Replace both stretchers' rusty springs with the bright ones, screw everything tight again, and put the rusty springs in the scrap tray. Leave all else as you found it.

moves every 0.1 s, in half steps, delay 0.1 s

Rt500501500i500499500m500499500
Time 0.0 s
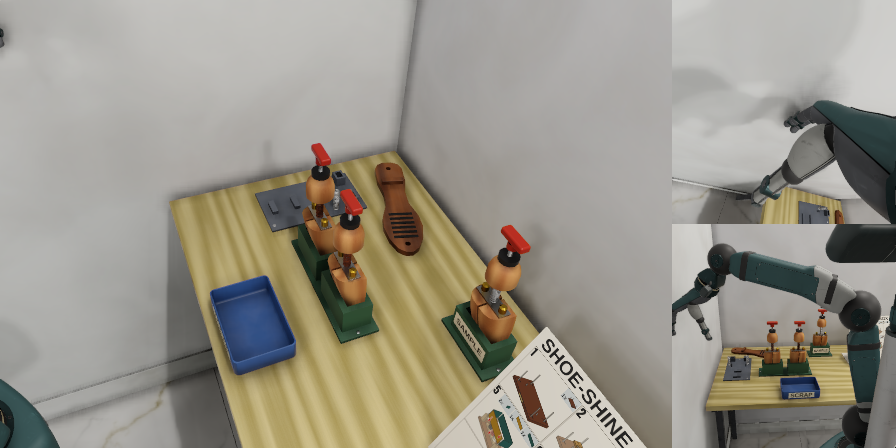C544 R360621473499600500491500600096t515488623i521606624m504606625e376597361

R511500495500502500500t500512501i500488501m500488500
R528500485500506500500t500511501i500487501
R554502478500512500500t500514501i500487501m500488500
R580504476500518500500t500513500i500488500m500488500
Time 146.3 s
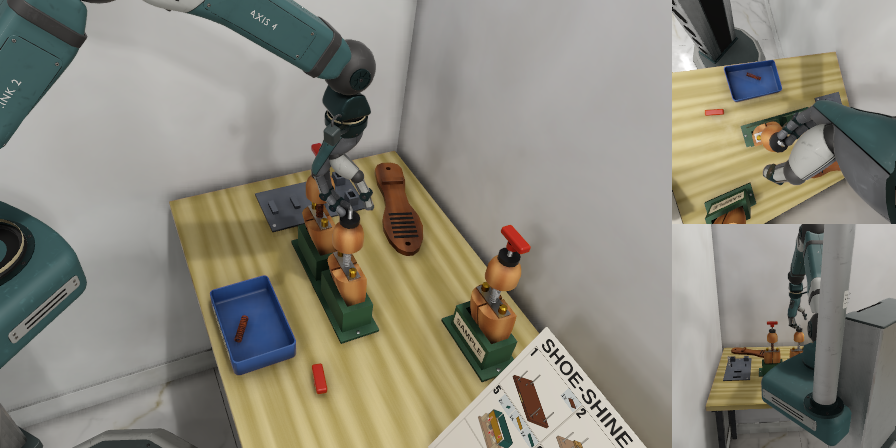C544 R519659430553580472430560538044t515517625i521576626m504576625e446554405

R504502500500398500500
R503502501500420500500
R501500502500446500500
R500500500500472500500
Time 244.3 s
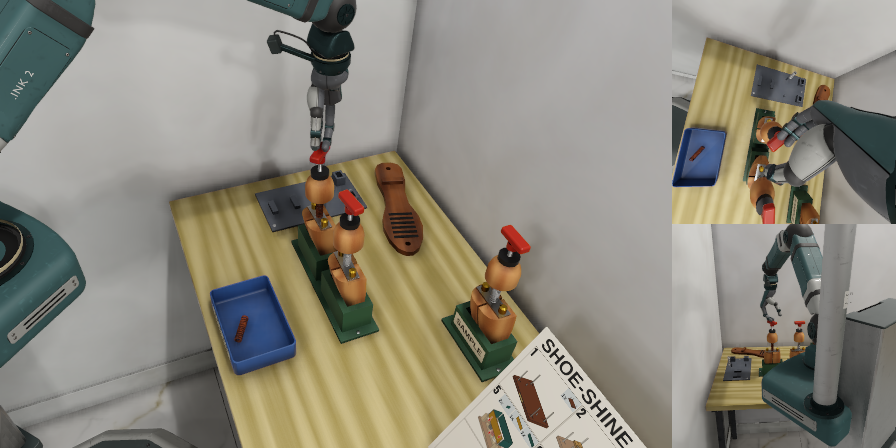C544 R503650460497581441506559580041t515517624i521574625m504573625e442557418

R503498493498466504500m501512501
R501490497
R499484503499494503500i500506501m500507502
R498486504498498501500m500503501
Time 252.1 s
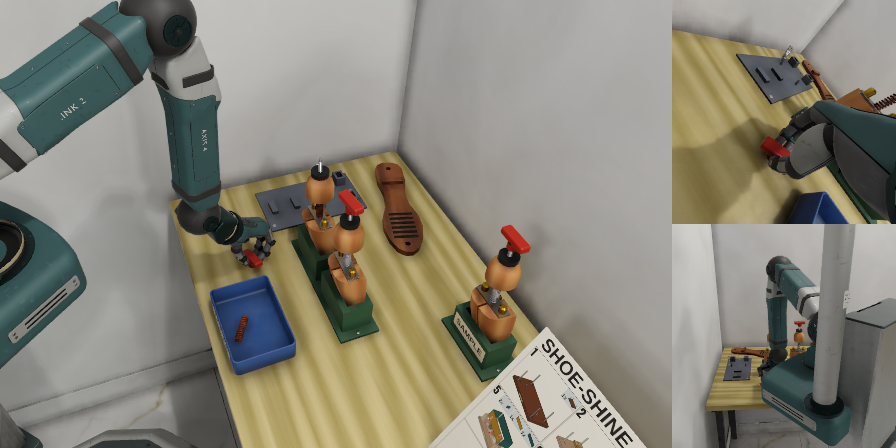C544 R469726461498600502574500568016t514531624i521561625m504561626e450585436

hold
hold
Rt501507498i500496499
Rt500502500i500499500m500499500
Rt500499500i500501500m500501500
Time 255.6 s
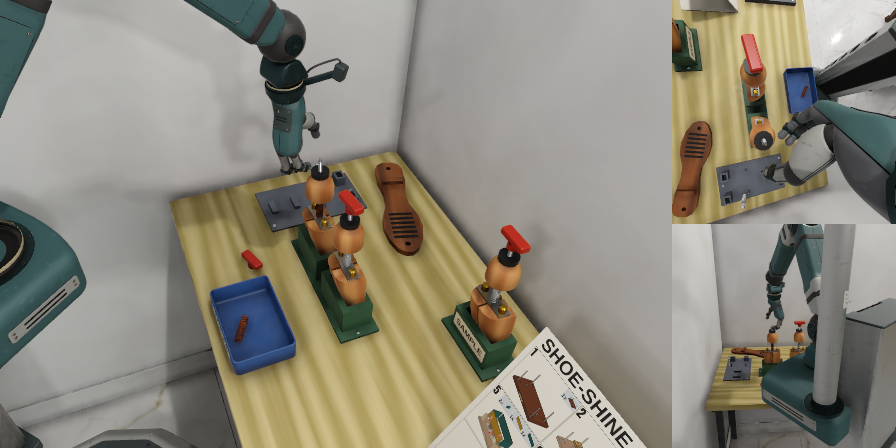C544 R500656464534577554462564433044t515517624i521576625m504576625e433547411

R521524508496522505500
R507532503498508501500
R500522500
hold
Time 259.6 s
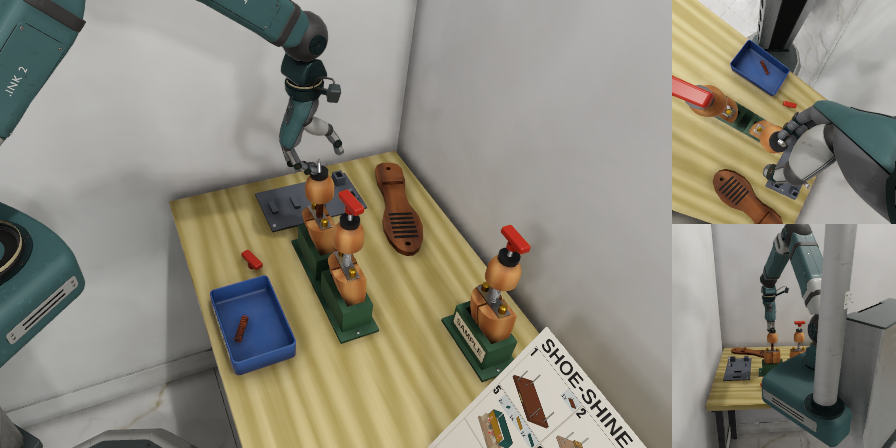C544 R506662464557580518424560476044t515517624i521576625m504576625e440555418

R509504504500472500500
R507492503500498500500i501514501
R503490501502530499500m500509501
R495492496502560499500i501505500m500503501
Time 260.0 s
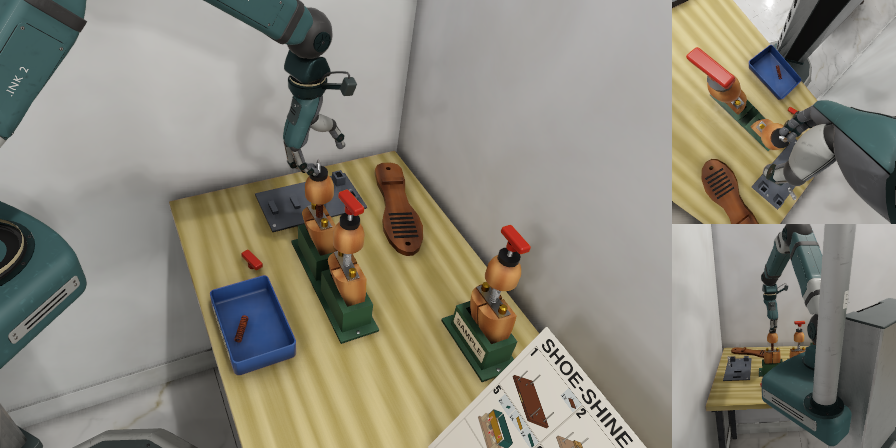C544 R507660465554580526428559465054t515517624i521586626m504587627e439555417

R491496496500588500500i501500500m500498500
R494498499500604500500i500493500m500490499
R498500501500612500500i499488499m500489498
R498502501500614500500i499489499
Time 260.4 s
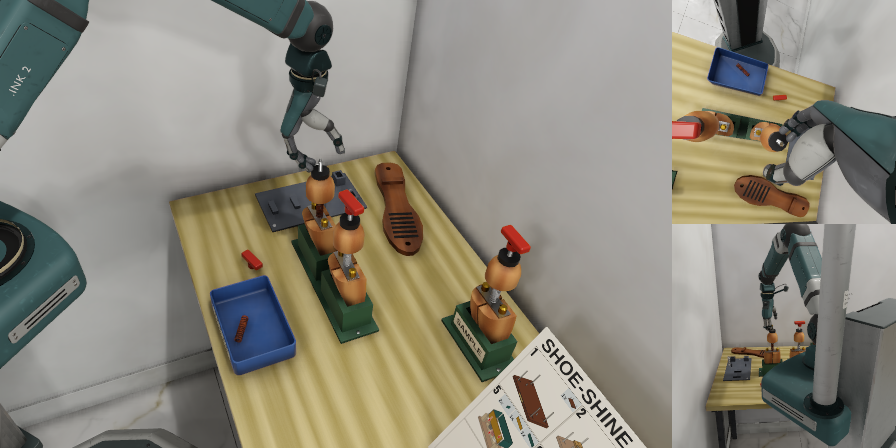C544 R506659463558580487422560517052t515517624i522585626m504583627e440556419

R498502501500614500500m500496499
R498502501500616500500
R498502501500616500500
R498500501500616500500
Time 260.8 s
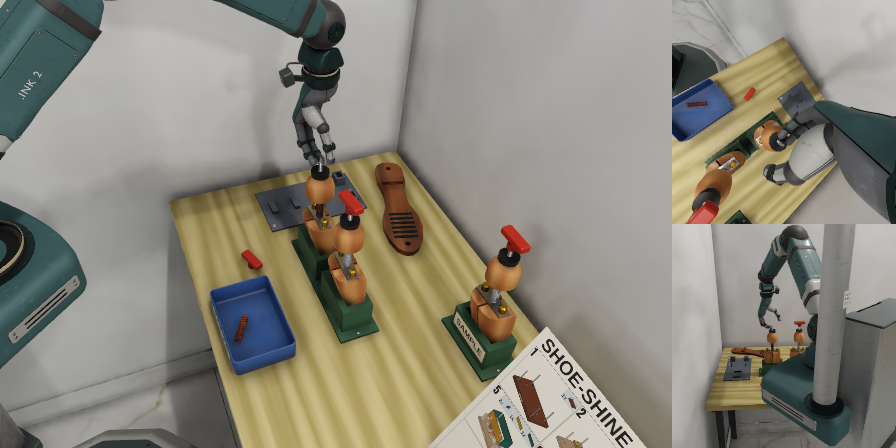C544 R505659462528580447462560570044t515517624i521576625m504577625e443560421

R499502503500616500500
R501502502502616499500
R501502502501614497500
R501500502500614500500
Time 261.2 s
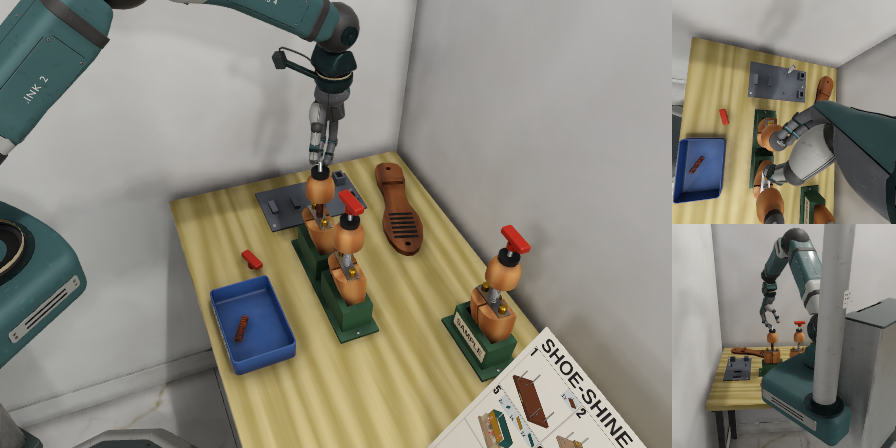C544 R503659462478580444529560575044t515517624i521576625m504577625e446562420

R501500502500616500500
R501502502500616500500
R501502502500614500500
R503502501500614500500
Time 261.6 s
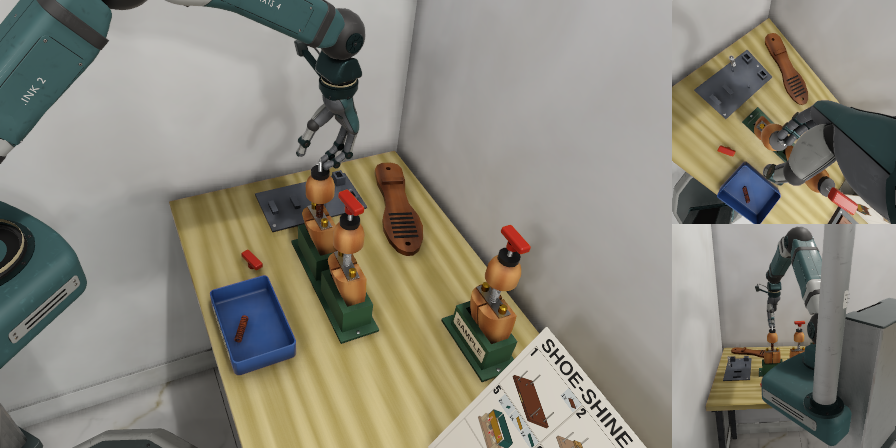C544 R502660464443580479575561527044t515517624i521576625m504577625e446561418

R503500501500616500500
R502500499500616500500
R502500499500614500500
R502502499500614500500
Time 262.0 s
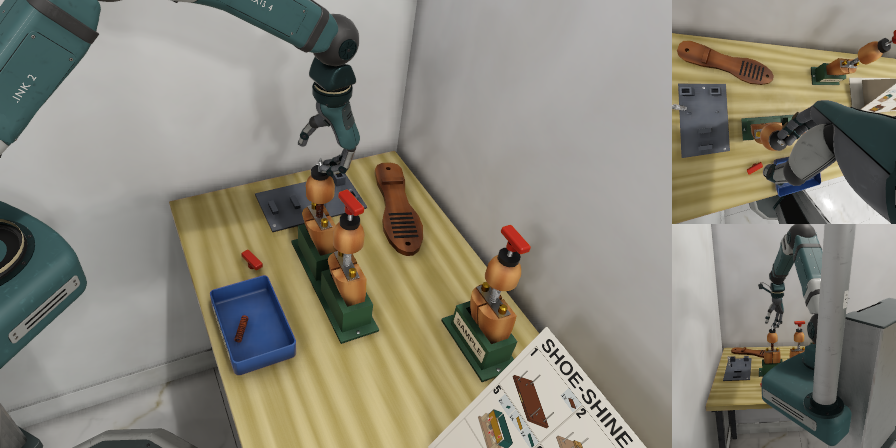C544 R502660466447580529570560461044t515517624i521576625m504577625e445557415

R502502499500616500500
R501502497500616500500
R501500497500616500500
R499502498500614500500
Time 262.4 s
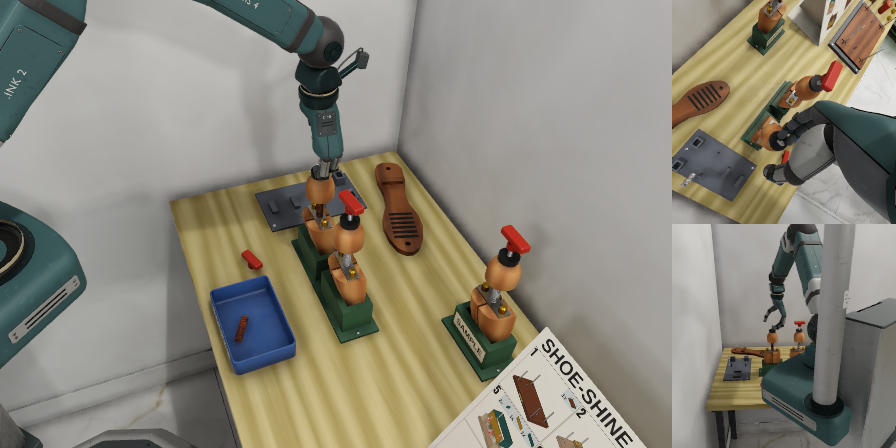C544 R504660467487580559517560422044t515517624i521576625m504577625e441554414

R499502498500608500500
R500500500500600500500
R502500499500578500500
R500502500500554500500
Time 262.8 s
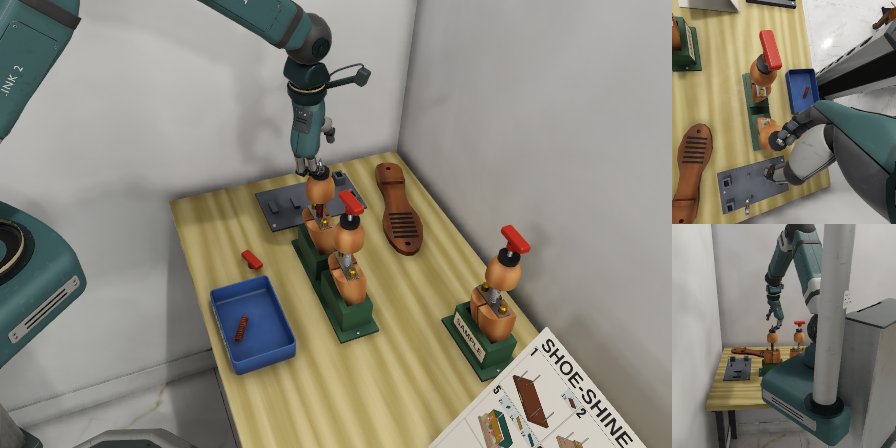C544 R506660466532580551458560432044t515517624i521576625m504577625e439553415

R500500500500526500500
R500500500500508500500
hold
hold
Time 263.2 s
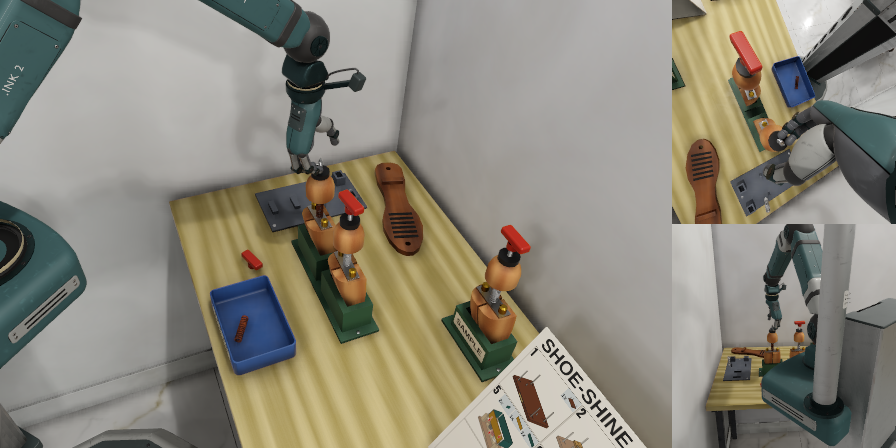C544 R506660466540580545447560441044t515517624i521576625m504577625e439553416

R500508500
R500518500
R500522500498498501500
R499522498498492501500
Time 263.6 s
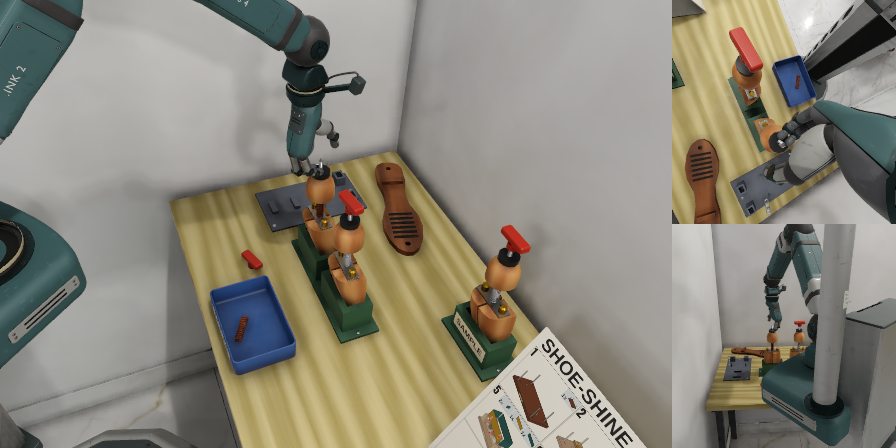C544 R506662466540580545447560441042t515517624i521574625m504574625e439554416

R502520499500470500500i500504501
R504516502500446500500i500507501m500507502
R503514505500420500500i500509502m500509503
R503514505500398500500i500510502m501511503
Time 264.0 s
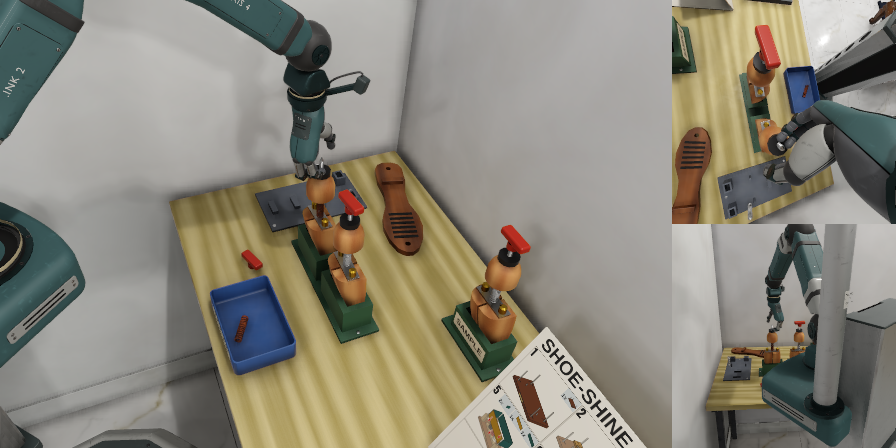C544 R506663466526580554465560428037t515517624i521570624m504570623e440554416

R500514504500388500500i500512502m501512503
R500516504500384500500i500513502m501513503
R499516506500382500500i500514502m500514503
R499516506500384500500m500514503
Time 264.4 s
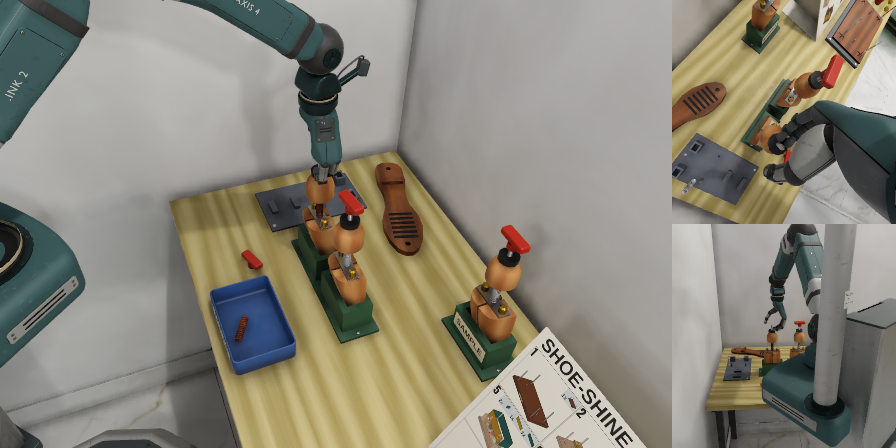C544 R504662466478580556529560426039t515517624i521571625m504571624e442555415

R496518505500384500500i500515501m500515503
R493520504498382501500i500515501
R493520504498382501500i500516501m500515503
R492520503498382501500m500515503
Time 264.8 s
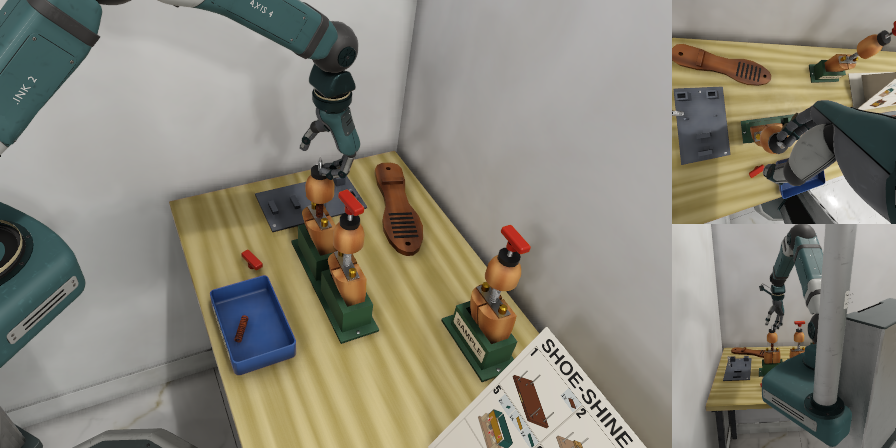C544 R503662466444580521576560473041t515517624i521573625m504573625e445558416

R491522501498382501500i500516501m500516503
R493522500497384502500
R492522498497384502500i500516500
R493522497495382503500i500516500m501516502
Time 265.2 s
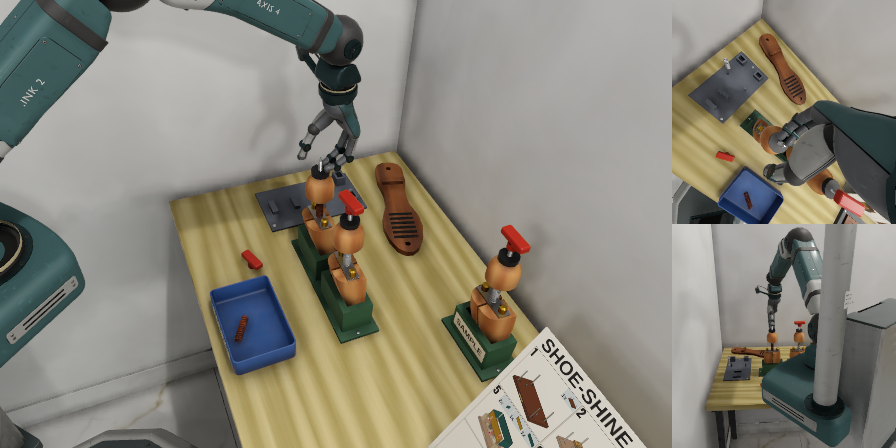C544 R502662464449581472571558540042t515517624i521574625m504575625e447562418

R492522495496382505500i500516500
R494524494496384505500i500516500
R496524493495384503500
R497524492495382503500
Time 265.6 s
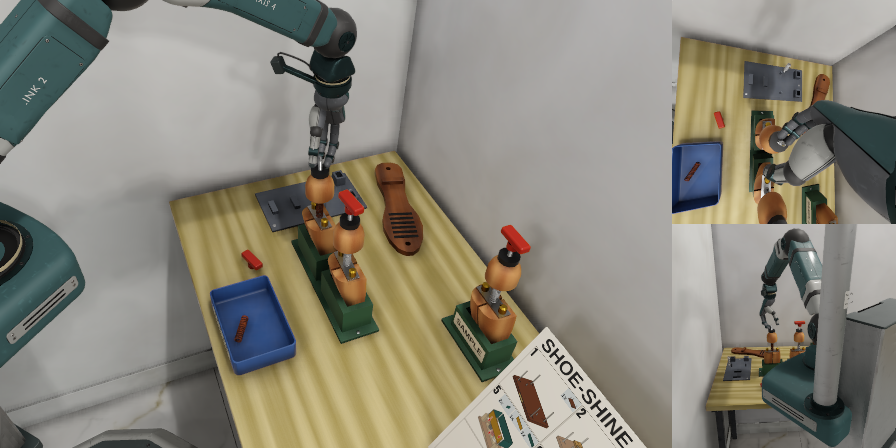C544 R503662463490581442517559579044t515517624i521576625m504576625e446562421

R497524492495382503500
R499524491495384503500
R502524492495384503500i499515501
R503524493495382503500
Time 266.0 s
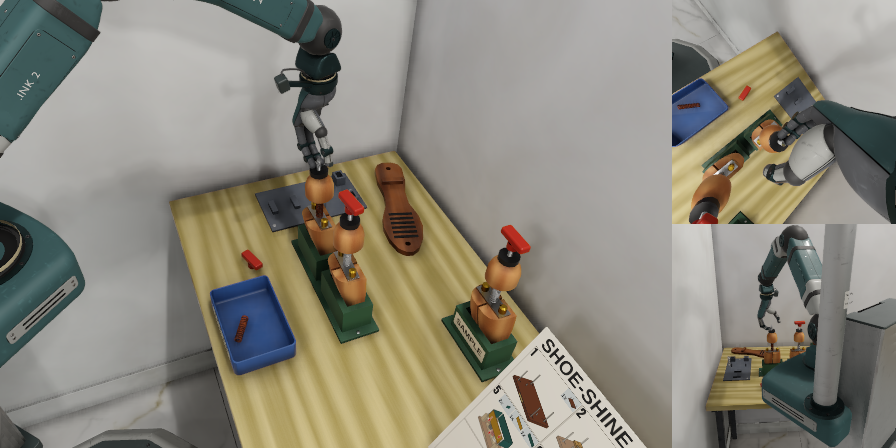C544 R505661463538580454453560564045t515517624i521576625m504577625e443560421

R505524492495382503500m500514503
R506524494497384502500m500513503
R507526496497386502500
R506524499498394501500
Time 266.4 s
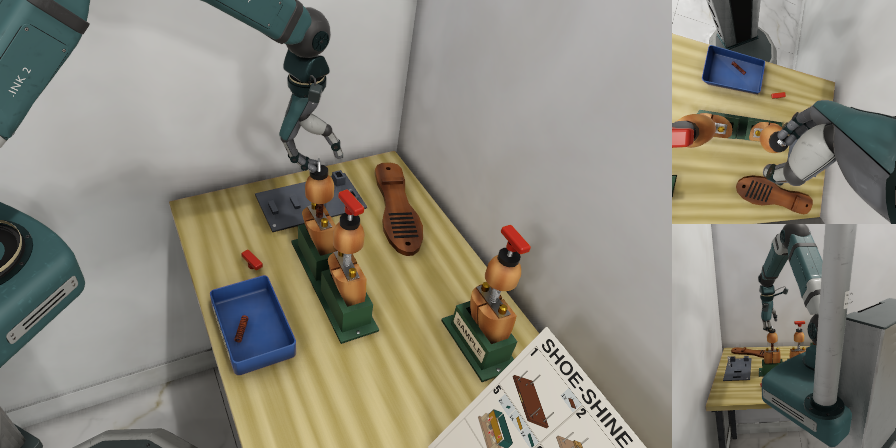C544 R506661464561579497421561505044t515517624i521576625m504576625e440557420

R506522499498416501500
R507516500498442501500
R509504504500470500500
R509494504500498500500
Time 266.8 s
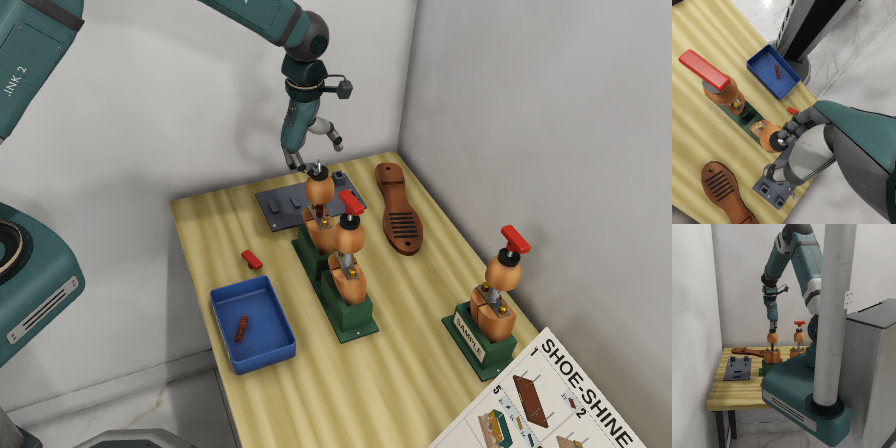C544 R506661465553580527429560463046t515517624i521578626m504579626e439555418

R503492501502530499500m501509501
R494494499502560499500i500506500m501504500
R492496498500586500500i500501500m500500499
R494498499500604500500i500494500m500492498
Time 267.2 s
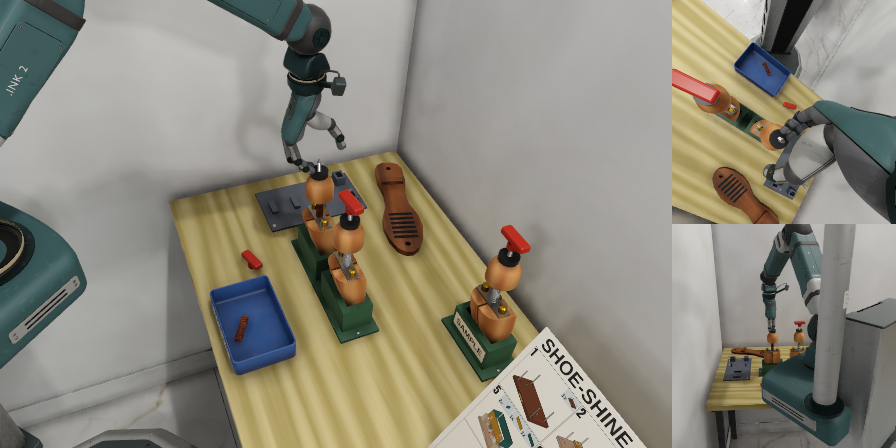C544 R507659464559580511421560485057t515517624i521590626m505588628e439555418

R497500499500612500500i500489499m499490498
R497500499500614500500i501489499m500491498
R498502501500614500500m500495499
R498502501500616500500
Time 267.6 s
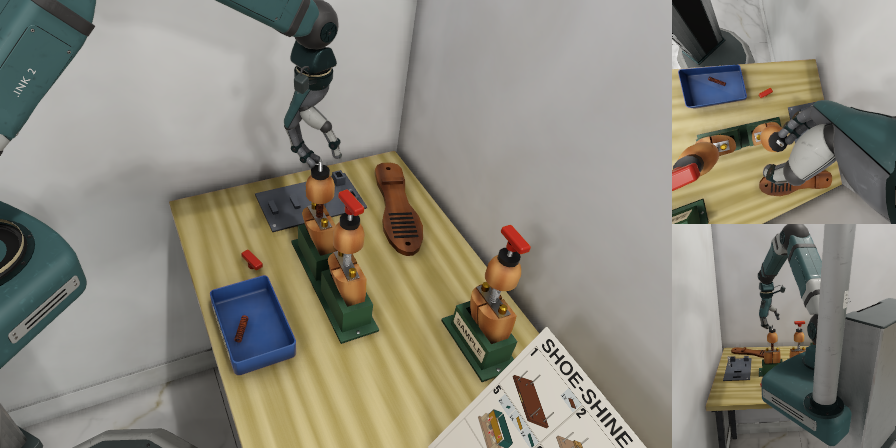C544 R505659462548580464436560548046t515517624i521578625m504578625e441557420

R499502503500616500500
R499500503500616500500
R498502501500616500500
R501502502501616497500
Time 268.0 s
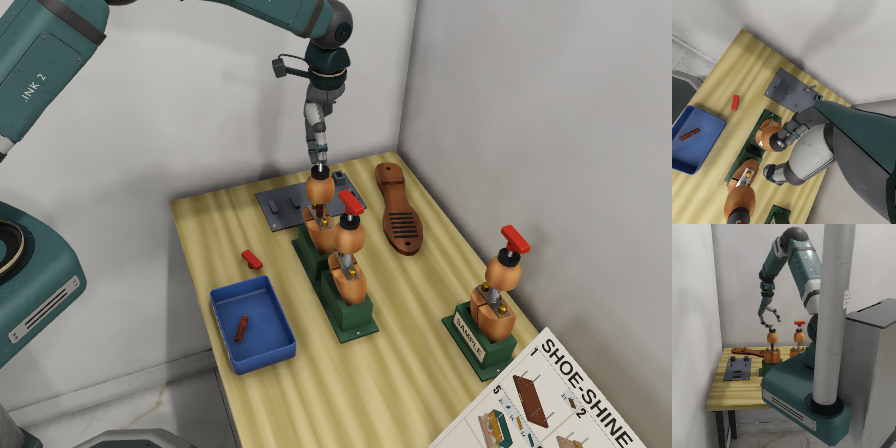C544 R503659462503580439494561579044t515517624i522577625m504576625e444561421

R501502502501614497500
R501502502500614500500
R501502502500614500500
R501502502500616500500
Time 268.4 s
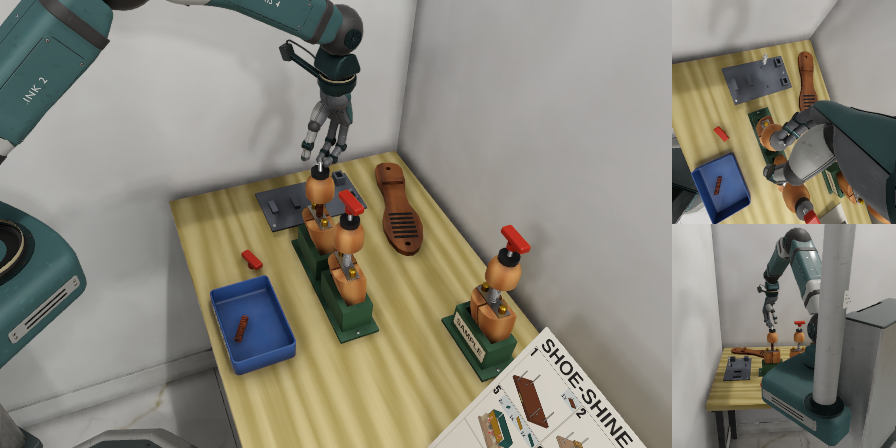C544 R502659463457580457556561556044t515517624i522577625m504576625e446562419

R501500502500616500500
R503500501500616500500
R503500501500616500500
R502502499500614500500
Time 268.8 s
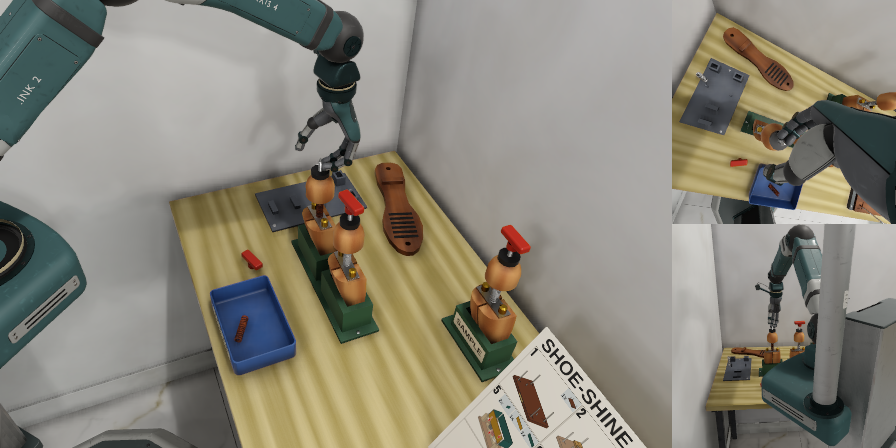C544 R502659465440580505579561494044t515517624i522577625m504576625e446559417

R502502499500614500500
R502502499500616500500
R502500499500616500500
R501502497500616500500
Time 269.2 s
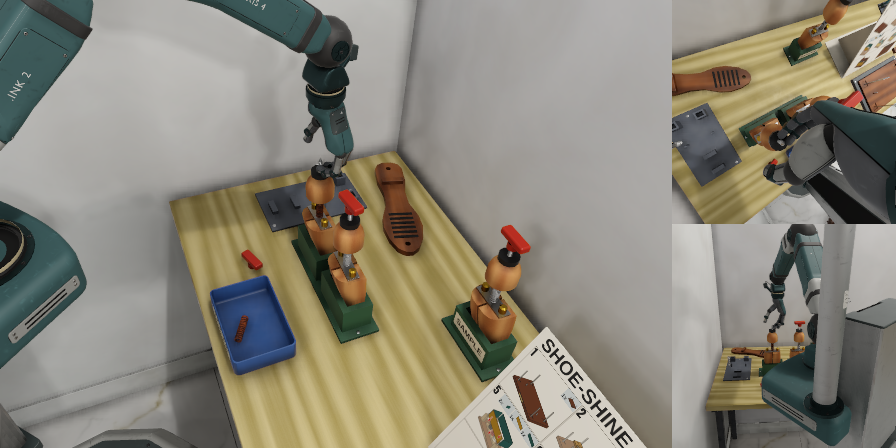C544 R503660467464580548547560436044t515517624i522577625m504576625e443556414

R501500497500614500500
R501502497500614500500
R499502498500608500500
R500500500500600500500
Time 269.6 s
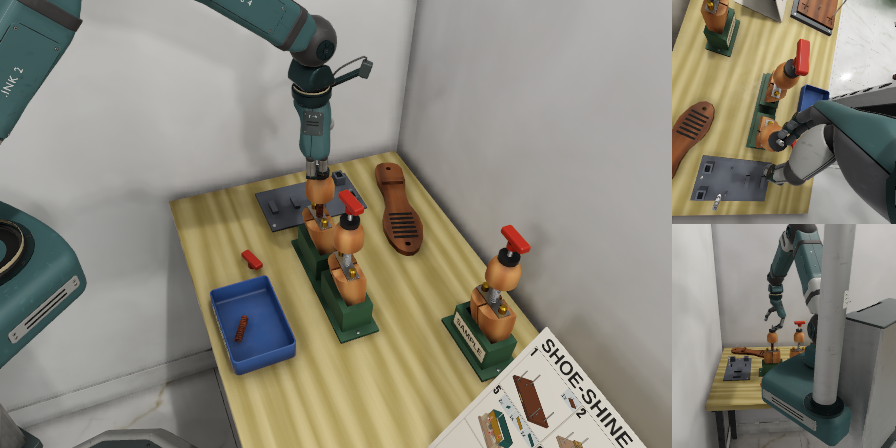C544 R505660466513580559483560422044t515517624i522577625m504576625e440553414

R500500500500576500500
R500502500500552500500
R500500500500528500500
hold
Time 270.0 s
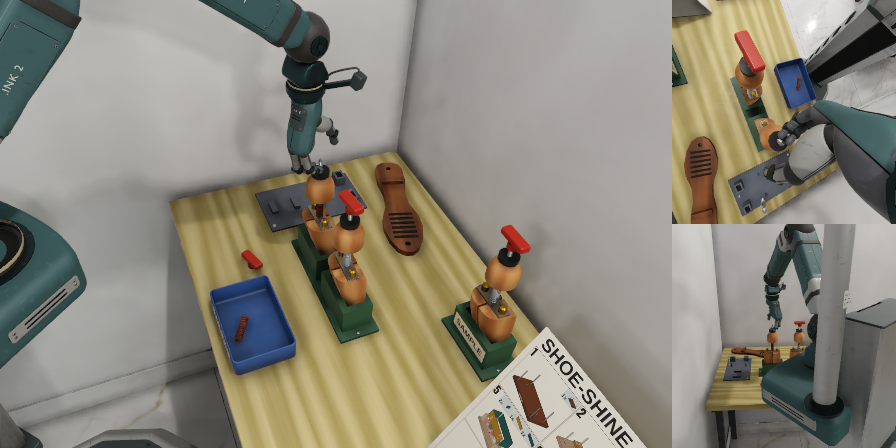C544 R506660466540580546448560440044t515517624i522577625m504576625e439553416

hold
hold
R502510499
R502518499
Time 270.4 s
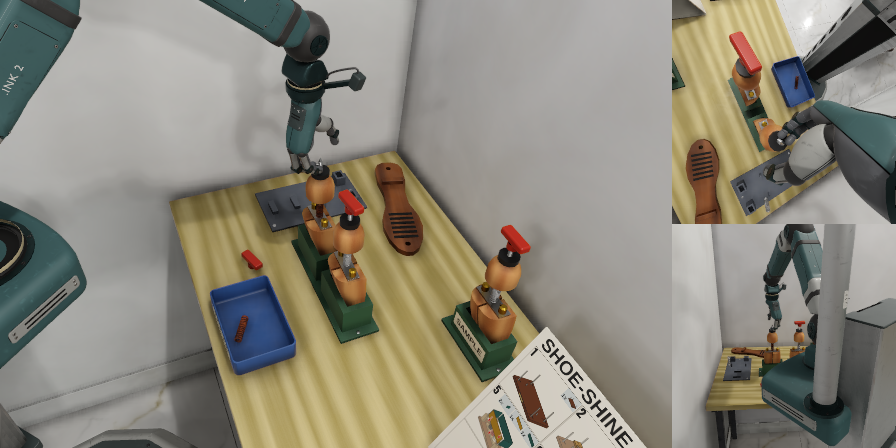C544 R506660466540580545447560441044t515517624i522577625m504576625e439553416

R500522500498498501500
R499522498498492501500
R500520500500470500500
R502518503500446500500i499507501m500507502
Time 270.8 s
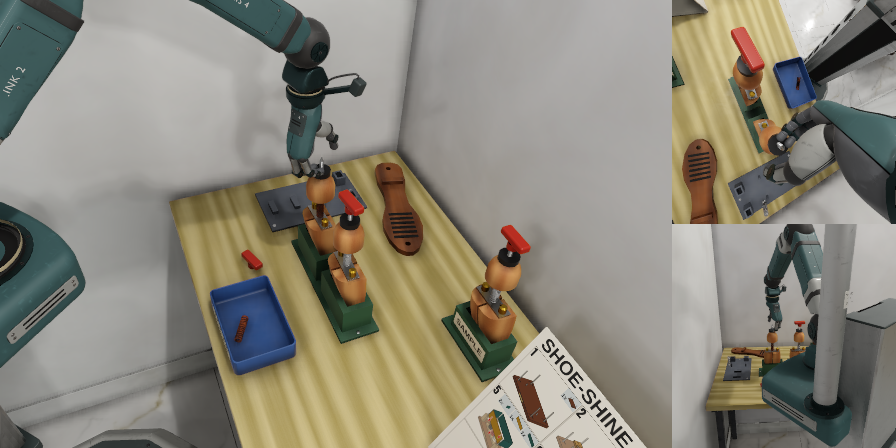C544 R506663465538580547450560438038t515517624i521570624m504570623e440554416

R503516505500418500500i499509502m499509503
R503516505500398500500i499510502m499511503
R502516503500388500500i500512502m500512503
R499516506500384500500i500513502m500513503
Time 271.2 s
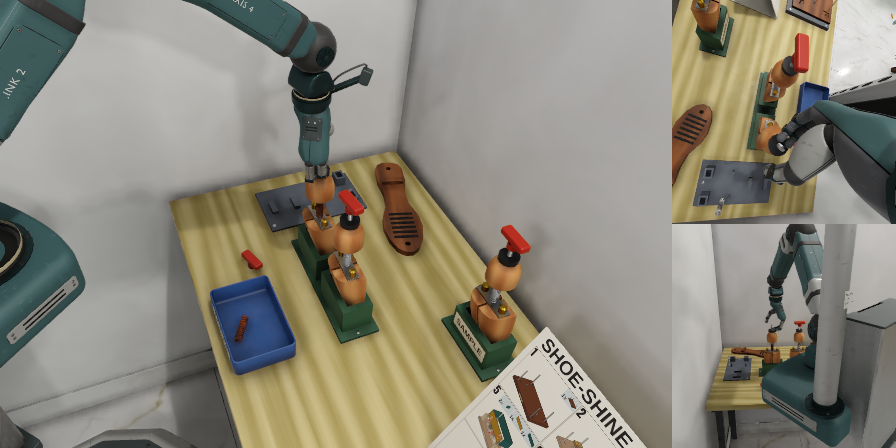C544 R505663466503580560496560420038t515517624i521570624m504570623e441554415

R497516507500382500500i500514502m500514504
R497518507500382500500i500515502m500515504
R496518505500384500500i500515502m500515504
R495520503498384501500i500516501m500516503
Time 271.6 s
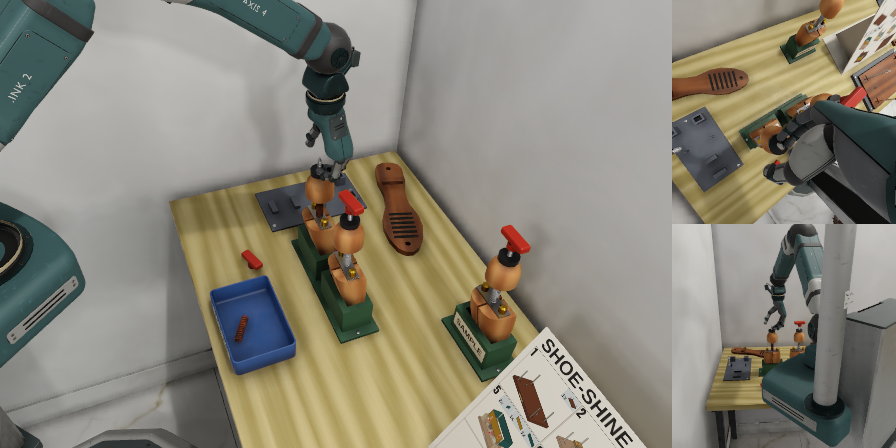C544 R503662466457580542558560445040t515517624i521572625m504572624e444557415

R493520504498382501500i500516501m500516503
R492522503498382501500i500516501m500516503
R491522501497382502500i500516501m500516503
R490522499498384504500m500517503
